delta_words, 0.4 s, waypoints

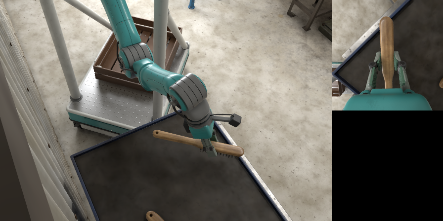R 168 831 451, 39 91 -14, -21 -6 -98, 29. Camera 1854, 3 82 57, 100 -4 0

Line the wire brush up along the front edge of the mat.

R right 44 up 2 near 46 cw 27 close 18
